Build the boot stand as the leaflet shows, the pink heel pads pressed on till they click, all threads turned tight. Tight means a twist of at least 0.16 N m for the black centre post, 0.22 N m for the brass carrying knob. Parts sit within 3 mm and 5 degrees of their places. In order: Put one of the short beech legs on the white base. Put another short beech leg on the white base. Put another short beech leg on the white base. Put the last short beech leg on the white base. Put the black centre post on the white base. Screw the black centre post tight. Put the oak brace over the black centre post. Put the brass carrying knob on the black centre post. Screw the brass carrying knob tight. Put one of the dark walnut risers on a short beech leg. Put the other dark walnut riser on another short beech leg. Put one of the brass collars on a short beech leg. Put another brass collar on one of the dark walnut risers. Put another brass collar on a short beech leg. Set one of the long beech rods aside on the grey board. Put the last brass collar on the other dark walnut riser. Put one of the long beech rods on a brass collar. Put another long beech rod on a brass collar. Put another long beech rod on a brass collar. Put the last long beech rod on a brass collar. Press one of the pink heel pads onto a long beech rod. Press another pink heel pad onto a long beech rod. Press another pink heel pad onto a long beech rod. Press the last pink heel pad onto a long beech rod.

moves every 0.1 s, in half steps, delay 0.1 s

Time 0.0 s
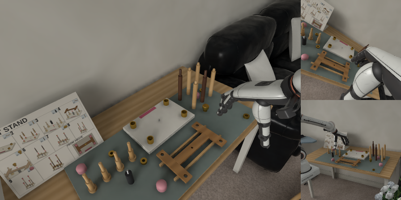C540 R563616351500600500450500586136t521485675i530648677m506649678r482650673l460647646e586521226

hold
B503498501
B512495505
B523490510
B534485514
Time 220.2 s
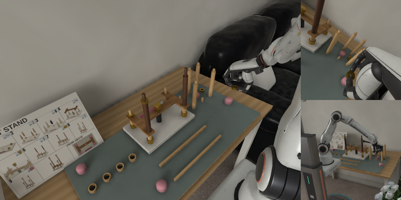C540 R594653450499600502435498576013t525542655i525588657m509564589r486560580l469559573e588533347

R421480564503466504500
R415480557504466502500
R412482546502466501500
R408480537502464501500
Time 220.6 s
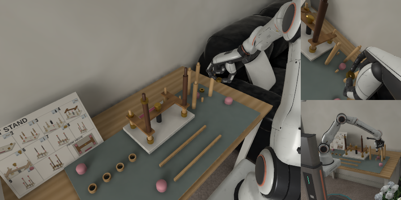C540 R576649463498600502418498557013t525542655i525588657m509564589r486560580l469559573e585540359

R405480525503464504500
R404480515503466504500
R401480504501466503500
R398480496499466502500
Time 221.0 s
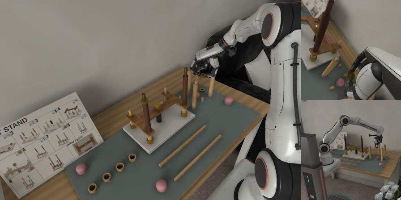C540 R558646468497600502407497536013t525542655i525588657m509564589r486560580l469559573e580545364

R399482485502468501500
R400482479502468501500
R400480474501468503500
R403484473499468502500
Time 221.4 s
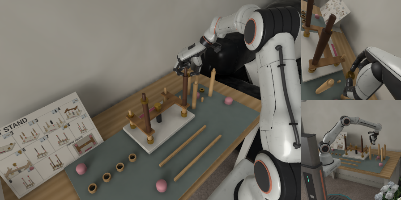C540 R533642466497600502400497507013t525542655i525588657m509564589r486560580l469559573e569548368

R401490473499468502500
R407498475499470502500
R427520479499476502500
R451544485499484502500
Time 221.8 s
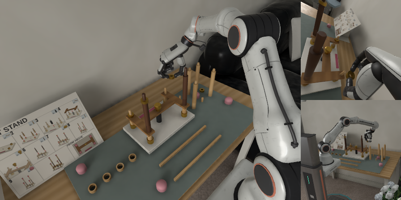C540 R511641460497600501401497483013t525542655i525588657m509564589r486560580l469559573e560553372

R477548492
R491536495499498502500
R501516498
hold
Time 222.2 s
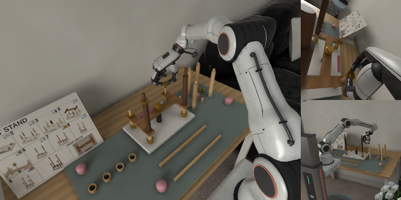C540 R506651459497600500403497478013t525542655i525588657m509564589r486560580l469559573e559557374

hold
hold
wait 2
R504498497
hold
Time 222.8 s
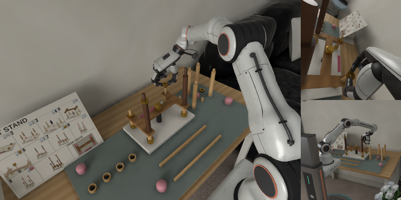C540 R507651459496600500402496478013t525542655i525588657m509564589r486560580l469559573e559557374

hold
hold
R500508496503500499500
R500518496504500500500
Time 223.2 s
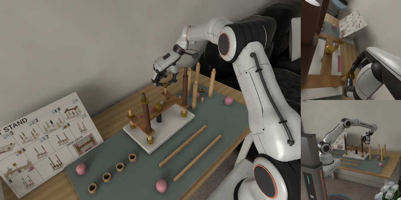C540 R507652459497600500402497478013t525542655i525588657m509564589r486560580l469559573e559556374

R501518498
R501512498
R501514498
R501520498
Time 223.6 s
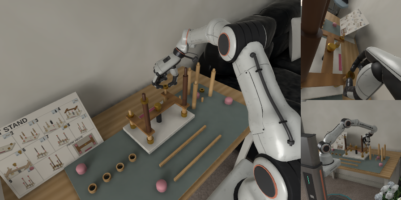C540 R507655459496600502402497478013t525542655i525588657m509564589r486560580l469559573e559557374

R501528498
R501534498
R501532498
R499526497
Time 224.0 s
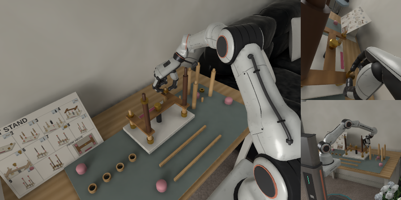C540 R507663459496600501402497478013t525542655i525588657m509564589r486560580l469559573e558560376

R501514498
hold
hold
hold
R499500497500498500500t500503499i500497499
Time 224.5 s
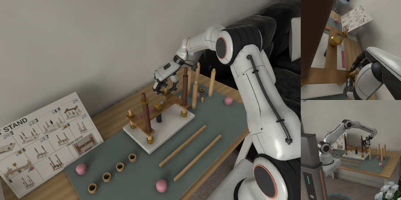C540 R507665459496600502402497478013t525542655i525588657m509564589r486560580l469559573e558560377

R501500498500496500500t499500500i500499500
R501500498500496500500t500499500i500501500
R501500498500496500500t500498500i500502500
R501500498500496500500t500498500i500502500
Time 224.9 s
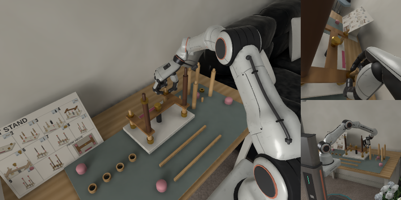C540 R507665459496600501403497475015t524541655i525590657m509564589r486560580l469559573e558561377

R499496497500496500500t500497500i500503500
R499482497t499492501i499510500m500499506r500499502l501498503
R501464498t499492501i499511500m500499508r500497509l501496505
R501446498m499501510r500498508l501497508
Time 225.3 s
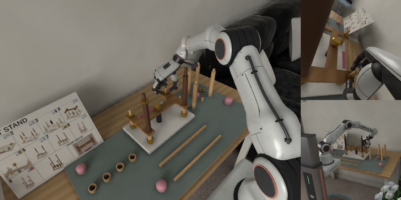C540 R507662459496600501404497474026t524533655i524599657m509562594r486558583l469557576e558560377

R501440498i499503500m499500509r500499504l500500505
R500446500m500499507r500500503l500500503
R501462498m500499505r500500503l500500502
R499480497r500500503l501499503
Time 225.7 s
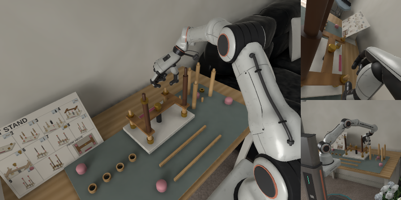C540 R507652459496600502404497474030t523531656i523602657m509562603r486557589l469556581e559557375

Rm500500502r500500503
Rr500500503l501500502
R501498498
hold
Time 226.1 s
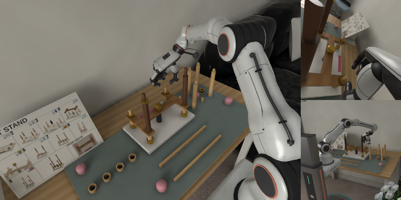C540 R507650459496600501404497474030t523531656i523602657m509562606r486557594l470555584e559557374

Rt500497505i500505508m500500506
Rt500485515i502520518m499502528
Rt502468520i506535519m498531558
Rt502464514i509537510m500576562
Rt500472504i508520503m501573539
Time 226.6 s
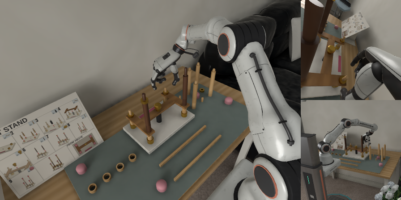C540 R507650459496600501404497474096t525500677i529639678m507594667r486557594l470555584e559557374

Rt497486499m502551511
Rt497493499i502503500m501522500
hold
hold
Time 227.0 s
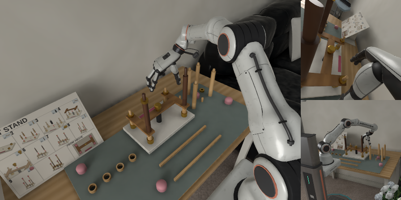C540 R507650459496600501404497474136t522485675i533648677m509648678r486557594l470555584e559557374

R501490498t499507502i500497501m500497500
R501482498t499513502i500491501m500491500
R505474498t500516501i500488501m500489500
R509470500i500490500m500489500
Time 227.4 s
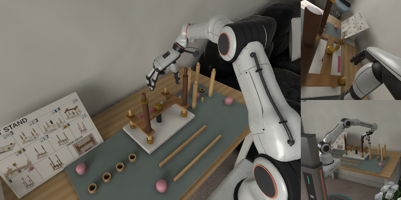C540 R507647459496600501404497474121t521498677i533639679m509641678r486557594l470555584e559556374

R517466502500504500500t500508499i500490499m500488499
R527468505500506500500t500510500i500490500m500488500
R539474507500508500500t500513500i500490500m500488500
R548480512500510500500t500512500i500488500m500488500
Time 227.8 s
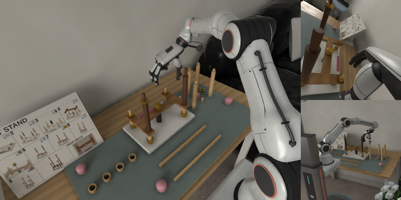C540 R513641461496600502403497478094t522511677i533626678m509625678r486557594l470555584e562553372

R556484514498510499500t500510500i500489500m500488500
R556486514498510499500t500509500i500489500m500488500
R556490514499510497500t500509500i500488500m500488500
R557488512501510498500t500509500i500488500m500488500
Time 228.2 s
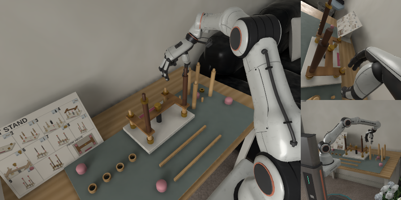C540 R524638464497600501401497484069t522522677i533613678m509612678r486557594l470555584e566553372

R555488511500510500500t500509500i500488500m500489500
R556488514498512499500t500509500i500494500m500495500
R556490514499512497500t500503500i500496500m500496500
R554488513501510498500t500503500
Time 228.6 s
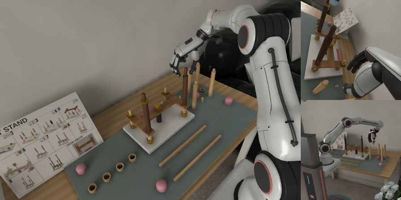C540 R538636467497600501400497494046t522533677i533600678m509600678r486557594l470555584e572553372

R556486514501510498500i500497499
R554488513501510498500i500499500
R557490512499510497500
R554488513499510497500
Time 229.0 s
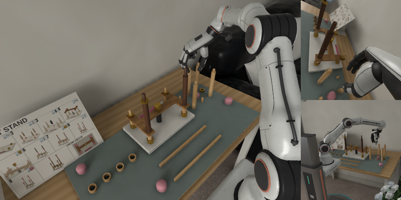C540 R550634471498600501400498502043t522534677i533598678m509598678r486557594l470555584e577553373

R556488514500512500500
R554486513500512500500
R557488512501510498500
R554488513501510498500
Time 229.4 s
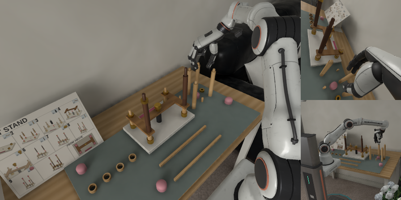C540 R563631474498600501401498510043t522534677i533598678m509598678r486557594l470555584e582556374

R555488511501510498500
R553488510499510497500
R544494510499510497500
R538502509501508498500
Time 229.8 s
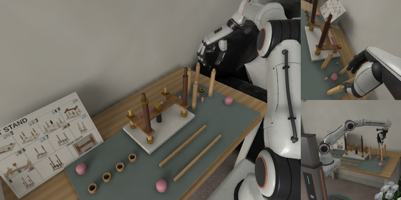C540 R573630477499600500401499517043t522534677i533598678m509598678r486557594l470555584e586558375

R527512505
R515520501501502498500
R507518499500502500500
R501512498
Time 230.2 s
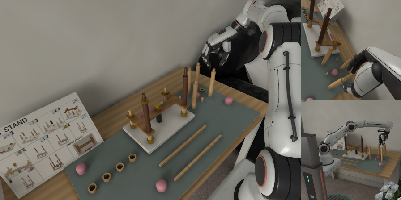C540 R578634479500600500402499521043t522534677i533598678m509598678r486557594l470555584e589561376

R501506498
hold
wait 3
R497496496
hold
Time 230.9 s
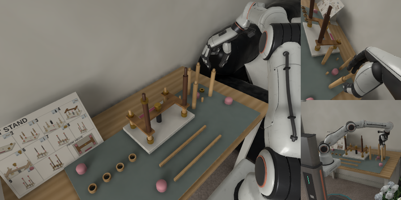C540 R579635479500600501402499521043t522534677i533598678m509598678r486557594l470555584e589561376

hold
hold
R499510497501500498500t500505500i500494500m500495500
R497526496499500497500
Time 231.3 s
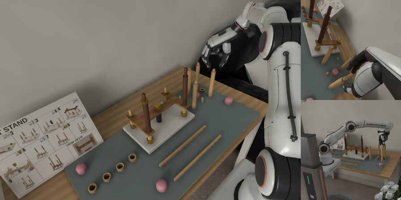C540 R578635479500600501402500521040t522535677i533597678m509597678r486557594l470555584e589560376

R497542496t500505500m500495500
R499550497t500503499i500498499m500499499
R501542498t500507498i500496499m500497499r500500497l500500497
R500530496t499501500i501500500m501500500r500499500l500500501
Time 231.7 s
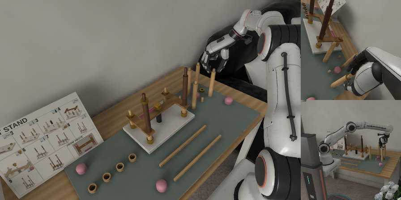C540 R578646479501600500402501521028t522542676i533591678m509592677r486557593l470556584e589563377

R500512496m500500501r500500501l500500501
Rm500501501r500500502
R501496498i500501500
hold
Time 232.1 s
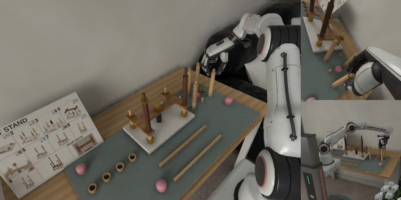C540 R578647479501600500402501521030t521541677i534592678m509592678r486557594l469555585e589563377

Rt500503500i500497500m500497500
Rt500505500i500495500m500495500
Rt500505500m500495500
Rt500504500i500495500m500495500
Rt500504500i500495500m500495500
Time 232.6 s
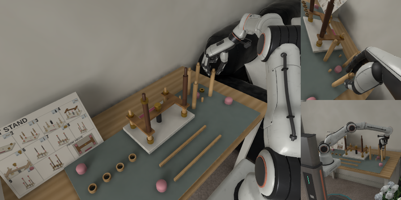C540 R578647479501600500402501521020t521546677i534587678m509587678r486557594l469555585e589563377

Rt500504500i500495500m500494500
Rt500499500i500495500m500500499
Rt500505498i499499499m500498498
Rt501511497i499497499m500495498r500500497l501500497
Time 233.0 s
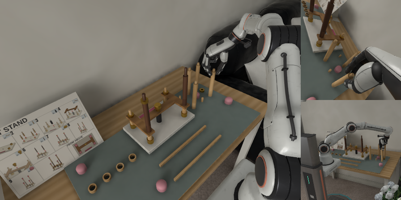C540 R578647479501600500402501521017t521546677i534582678m509585678r486557594l469555585e589563377

Rt502516496i499496498m500493498r500500496l501501496
R499496497t501512497m500494498r500500496
R499482497r500500496l501501496
R499466497r500500496
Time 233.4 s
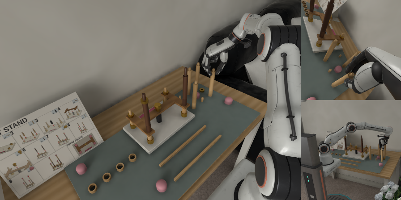C540 R578646479501600500402501521015t522548677i534583678m509585678r486557589l470557580e589562377

R499450497t501512496r500501496l501501497
R500446496m499493497r500501496l500501497
R500440484i498495498r500501496l500501497
R498442465t501513496i498494498r500501496l500501497
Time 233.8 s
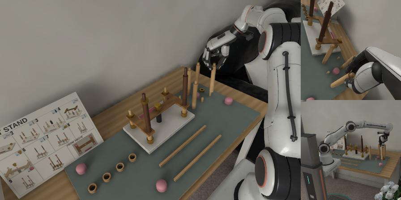C540 R578635477501600500402501521014t522548676i534583678m509584678r486558584l470558576e588559375

R493462440t501514496r499501496l500501497
R492490417i499493498m500492497r499501497
R493504403499498502500r499502498l500501498
R491504398t500514496
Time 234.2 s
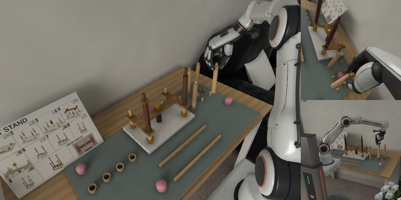C540 R577631464501600501402501521014t522548676i534583678m509584678r486559580l469559573e587547365

R490504395r500502499
R489504392498498499500
R491510402
R493520419497498501500
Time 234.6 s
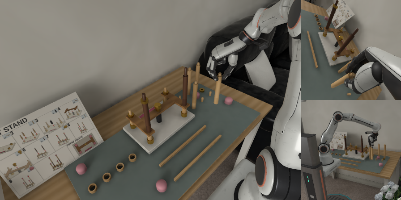C540 R575632442501600502402500520014t521548676i534583678m509584678r486561579l469560572e584532347

R496528448
R497530476
R498524492
R499514497497498501500
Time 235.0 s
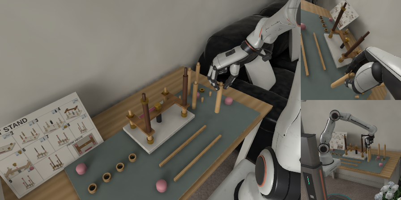C540 R574639432500600501402500519014t521548676i534583678m509584678r486561579l469560572e582529341

R500506500
R500504500
R499504497
R499506497
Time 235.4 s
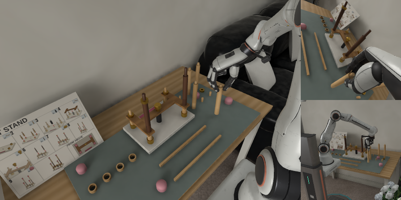C540 R574641432500600500402500518014t521548676i534583678m509584678r486561579l469560572e583530342

hold
hold
hold
R501508498502500501500
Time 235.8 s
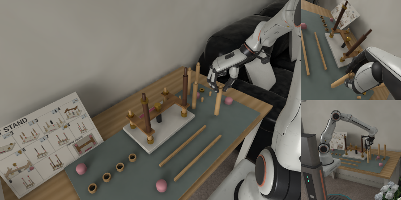C540 R574641432500600500402500518014t521548676i534583678m509584678r486561579l469560572e583530342

R503518499504500502500
R503522499503500504500
R501520498503500504500
R501516498
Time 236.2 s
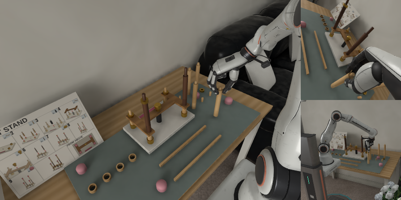C540 R574646432498600502402497518014t521548676i534583678m509584678r486561579l469560572e584531344

R501512498502500501500
R499504497
R499500497
hold
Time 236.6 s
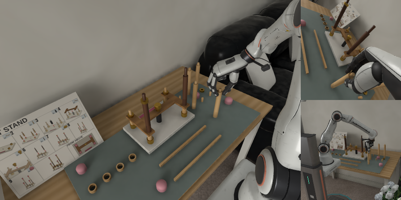C540 R575647432497600503402497518014t521548676i534583678m509584678r486561579l469560572e584531344

hold
Rt500507498i499497499m500496498
R499502497500498500500t501500500i500499500m500499500
R499502497500496500500t500499500i500501500m500501500
R498500499500494500500t500499500i500502500m500502500
Rt500499500i500503500m500503500
